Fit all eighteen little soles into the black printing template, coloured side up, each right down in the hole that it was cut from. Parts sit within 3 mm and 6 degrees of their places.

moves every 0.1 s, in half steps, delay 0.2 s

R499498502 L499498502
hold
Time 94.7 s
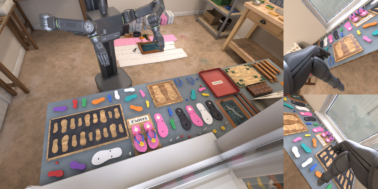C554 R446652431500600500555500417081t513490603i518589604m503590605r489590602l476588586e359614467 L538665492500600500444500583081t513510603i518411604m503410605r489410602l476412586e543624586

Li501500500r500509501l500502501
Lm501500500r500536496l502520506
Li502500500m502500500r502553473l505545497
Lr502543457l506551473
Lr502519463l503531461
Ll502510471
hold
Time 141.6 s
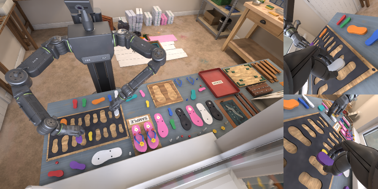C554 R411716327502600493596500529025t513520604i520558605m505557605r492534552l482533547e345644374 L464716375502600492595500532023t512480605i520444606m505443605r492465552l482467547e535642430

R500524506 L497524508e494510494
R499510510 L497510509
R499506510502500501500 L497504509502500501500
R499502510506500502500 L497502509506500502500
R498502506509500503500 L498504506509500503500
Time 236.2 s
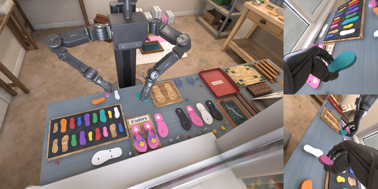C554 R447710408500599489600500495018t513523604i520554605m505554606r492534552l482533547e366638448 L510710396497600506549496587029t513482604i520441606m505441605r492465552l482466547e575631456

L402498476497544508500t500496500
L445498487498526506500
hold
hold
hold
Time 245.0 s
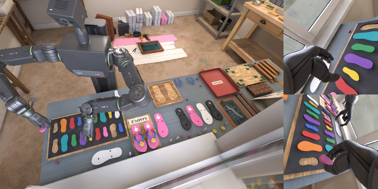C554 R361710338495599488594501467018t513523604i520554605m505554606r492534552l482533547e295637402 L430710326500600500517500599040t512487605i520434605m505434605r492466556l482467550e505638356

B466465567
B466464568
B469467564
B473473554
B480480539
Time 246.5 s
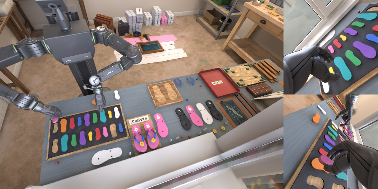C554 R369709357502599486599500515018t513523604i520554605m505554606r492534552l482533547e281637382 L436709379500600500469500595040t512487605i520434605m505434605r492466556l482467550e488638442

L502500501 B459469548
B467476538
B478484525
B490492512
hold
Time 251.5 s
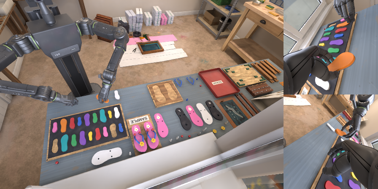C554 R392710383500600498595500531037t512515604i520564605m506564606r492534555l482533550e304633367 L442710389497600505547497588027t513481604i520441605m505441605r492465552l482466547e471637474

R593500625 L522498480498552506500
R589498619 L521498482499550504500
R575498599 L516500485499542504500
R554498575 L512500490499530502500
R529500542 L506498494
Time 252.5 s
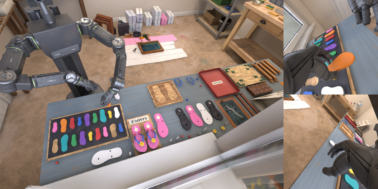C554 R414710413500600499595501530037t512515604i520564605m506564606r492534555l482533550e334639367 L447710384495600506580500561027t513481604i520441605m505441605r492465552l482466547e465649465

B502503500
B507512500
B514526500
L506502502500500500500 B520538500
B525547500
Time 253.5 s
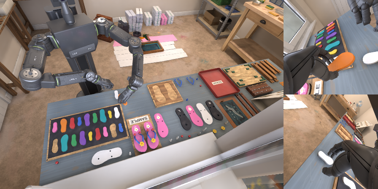C554 R450710418500600500595500530037t512515604i520564605m506564606r492534555l482533550e368640373 L483710390495600506580500561027t513481604i520441605m505441605r492465552l482466547e500649471

B510520500
hold
hold
hold
hold
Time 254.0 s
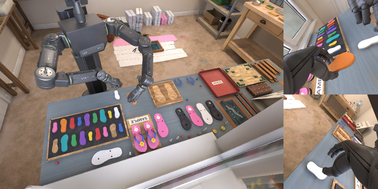C554 R460709420500600500595500530037t512515604i520564605m506564606r492534555l482533550e378640375 L493710392495600506580500561027t513481604i520441605m505441605r492465552l482466547e510649473

hold
hold
hold
hold
hold
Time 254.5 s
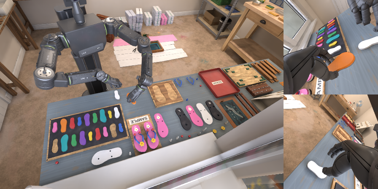C554 R460710420500600500595500530037t512515604i520564605m506564606r492534555l482533550e378640375 L493710391495600506580500561027t513481604i520441605m505441605r492465552l482466547e510649473

hold
hold
R497526501
R496554499
R494586498
R495600496500502500500
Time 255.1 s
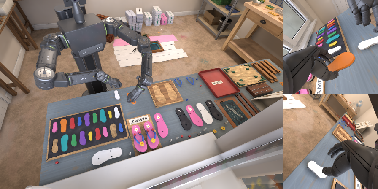C554 R459713420500600500595500530037t512515604i520564605m506564606r492534555l482533550e378642375 L492710392495600506580500561027t513481604i520441605m505441605r492465552l482466547e510649473

R494590498
R496568501t500503500i500497500m500496500
R497542501t500505500i500495500m500494500
R499526502t500505500i500495500m500494500
R499514502t500504500i500495500m500494500
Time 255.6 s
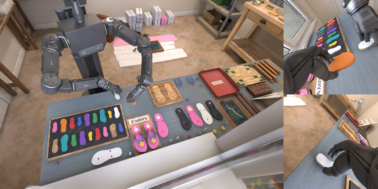C554 R459729419500600500596500529032t512517604i520561605m505561606r492534555l482533550e379654377 L492710391495600506580500561027t513481604i520441605m505441605r492465552l482466547e510649473

Rt500504500i500495500m500494500
Rt501500500i500499500m500499499
R497500501t500504499i500499500m500498499r500500499l500500499
Rr500500498l500500498
R497498501t500505499i500498499m500497499
R497486501r500500498l500500498
R499470502r500501498e504472495 L497498503
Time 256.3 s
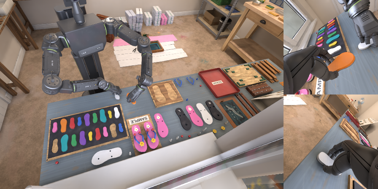C554 R459731419500600500596500529025t513520604i520558606m506557605r492534554l482533549e379655377 L492710391495600506580500561027t513481604i520441605m505441605r492465552l482466547e510649473

R499444502 L491498507
R496424499 L482498515
R486406486500498500500 L466498524498498499500
R468402470500494500500 L452498534
R439422438498490499500 L441498540
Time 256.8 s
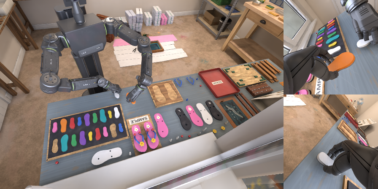C554 R459722419500600500596500529024t513520604i520557605m506557605r492535552l482533547e378647375 L491710393495600506580500561027t513481604i520441605m505441605r492465552l482466547e511648474

R413450410499484497500 L436498543500498500500
R395478390497482497500 L433498544500498500500e515484524
R388490379497482497500e363478508 L436498543500496500500e512480519
R386496379496482499500e358506517 L449500537
R386498379496482499500e363526525 L463500527500498500500
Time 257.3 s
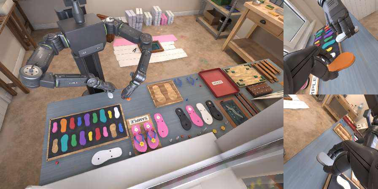C554 R447710406501600499593499536024t513520604i520557605m506556605r492535552l482533547e362634373 L480710400496600505579500562027t513481604i520441605m505441605r492465552l482466547e515646480

R386500379496482499500e381532530 L479500516
R386502379496482499500e401526533
R384502378496480499500e418520532 L496500505
R384500378496480499500e437512528
R384500378494480498500
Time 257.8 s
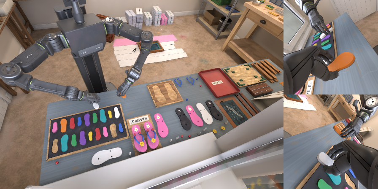C554 R424710381503600496588499547024t513520604i520557605m506556605r492535552l482533547e335638378 L473710405496600505578500563027t513481604i520441605m505441605r492465552l482466547e516644482

R389500382494482498500
R407500403496486501500
R430500428497490501500
R459500460497494501500
hold
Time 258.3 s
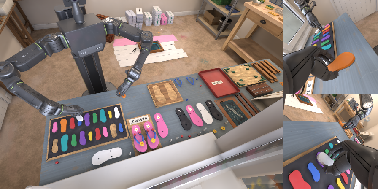C554 R400710355506600494581499559024t513520604i520557605m506556605r492535552l482533547e325640383 L473710405496600505578500563027t513481604i520441605m505441605r492465552l482466547e516644482

L501498503
R498498499
hold
hold
B502500498
B510500490
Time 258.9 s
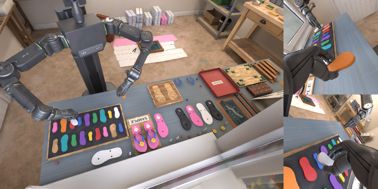C554 R396710351505600493580500561024t513520604i520557605m506556605r492535552l482533547e324641383 L473710405496600505578500563027t513481604i520441605m505441605r492465552l482466547e516644482

B521501480
B532501469
B540501460
B547500453
B552500449
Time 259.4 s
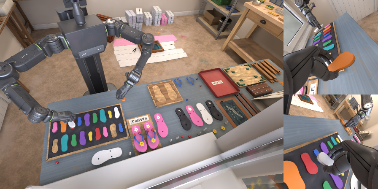C554 R392710344505600493583500555024t513520604i520557605m506556605r492535552l482533547e323641380 L473710392496600505582500558027t513481604i520441605m505441605r492465552l482466547e522644462

B554500447
B554500447
B551499449
B546500454
B538500462
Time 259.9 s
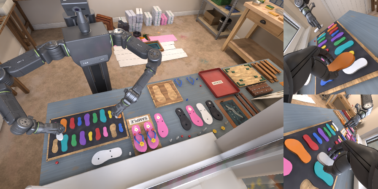C554 R380710324503600492592500539024t513520604i520557605m506556605r492535552l482533547e318641373 L468710357497600506591500541027t513481604i520441605m505441605r492465552l482466547e529644417

B529500471
B519500481
hold
hold
hold
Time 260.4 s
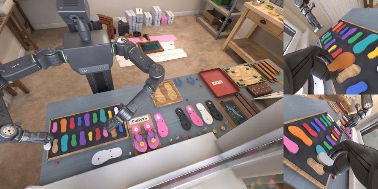C554 R370710314503600492596500528024t513520604i520557605m506556605r492535552l482533547e314641370 L461710337498600507595500531027t513481604i520441605m505441605r492465552l482466547e529643394

hold
hold
hold
hold
hold
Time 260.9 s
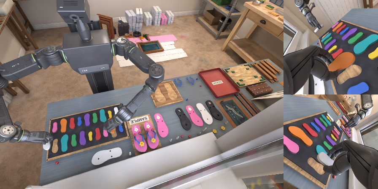C554 R370710314503600492596500528024t513520604i520557605m506556605r492535552l482533547e315641370 L461710337498600506595500531027t513481604i520441605m505441605r492465552l482466547e529644394

R505522504498498499500 L504524506
R509550503 L506552506498498499500
R511582504497496501500 L508582507
R511594504496496501500 L508594507
R509576505 L506578506e488542498
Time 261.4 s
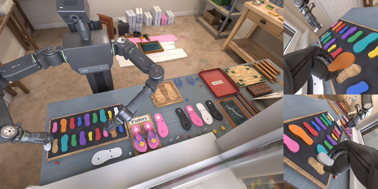C554 R371715314503600491596500529024t513520604i520557605m506556605r492535552l482533547e316643368 L461714337498600506595500532027t513481604i520441605m505441605r492465552l482466547e529648394

R505548504 L502550505
R502522507 L502524501
R499510508 L503510499
R499506510502500501500 L504506495498498499500
R499504510506500502500 L505502493494498498500
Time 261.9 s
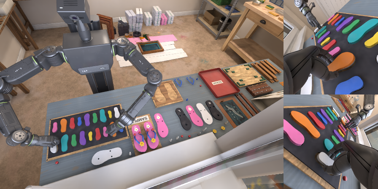C554 R372727315503599490595500531024t513520604i520557605m506556605r492535552l482533547e319647366 L462727337498600506595500532027t513481604i520441605m505441605r492465552l482466547e527653394

R500502506511500504500 L501504496491500497500
R502502501513500505500m500499500 L499502502488500498500t500498500
R503502499511500504500t501501500i500499500 L500502506488500498500t500499500i500501500
R503502499508500503500t501499500i500501500m500501500 L500502506t499500500i500499500m500499500
Rt501498500i500502500m500501500 L500502506t500501500i500498500m500498500
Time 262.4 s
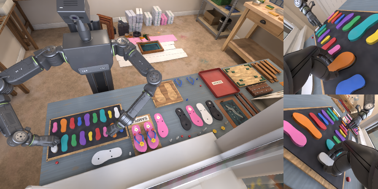C554 R372728315501600495595500531024t512520604i520557605m506556605r492535552l482533547e320648364 L462728336500600501595500532027t513481604i520441605m505441605r492465552l482466547e527653394

R500498500t500497500i500502500m500502500 L501498504498500499500t500502500i500498500m500497500
R500480500t500497500i500503500m500503500e501488496 L501482504t500503500i500497500m500497500
R502458501 L502458505m500498500
R502420501t500493500i500507500m500509500r500500501l500500501 L509420510t500508500i500493500m500493500r500500501l500500501
R501394503502500501500t500488500i500512500m500514500r500500502 L521394518t500512500i500488500m500489500r500500502l500501502e534440525
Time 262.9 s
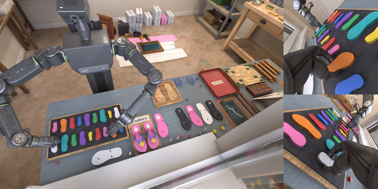C554 R372727315500600498595500530030t512517604i520560605m506559605r492535552l482533547e321646364 L462727337500600498595500532033t513483604i520438605m505438605r492465552l482466547e529651395

R501394503t500487500i500513500m500514500r500499502l500500501 L542396536t500512500i500488500m500489500e545440541
R501410503r500499502l501500501 L560412551502500501500m500493500r500500502l500501502
R501408503502500501500l501500501 L572408560
R501396503r500500501l500500501 L576396561504500501500
R501400503502500501500r500500501l500500501 L564400553r500501501
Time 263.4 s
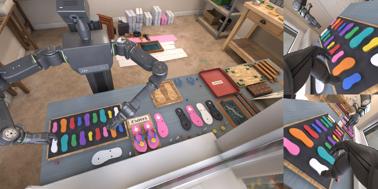C554 R372709315500600499595500530058t512504604i520574605m506575605r492534554l482533549e317640368 L469709342500600498595500533059t512496605i520425605m505425605r492466554l482467549e538640404

R501420503 L547420540
R499452502 L527454525
hold
hold
hold
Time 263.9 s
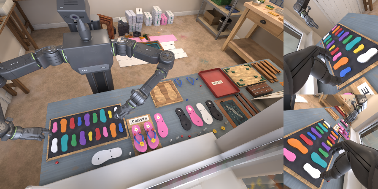C554 R372692315500600499595500530060t512503604i520575605m506575605r492534555l482533550e315637369 L480693351500600499595500533060t512497604i520424605m505425605r492467556l482467550e545635416

Rm499500500
hold
hold
L499498502
hold
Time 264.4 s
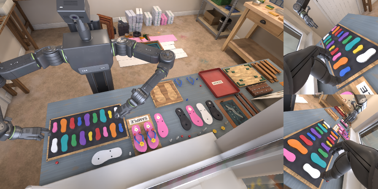C554 R372692315500600500595500530060t512503604i520575605m505575605r492534555l482533550e315636369 L480692351500600499595500532060t512497604i520424605m505425605r492467556l482467550e545635416

hold
hold
hold
hold
hold
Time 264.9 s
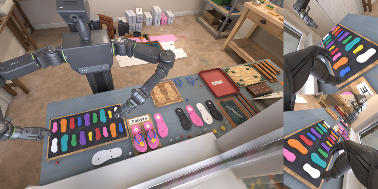C554 R372692315500600500595500530060t512503604i520575605m505575605r492534555l482533550e315636369 L480692351500600500595500532060t512497604i520424605m505425605r492467556l482467550e545635416

done
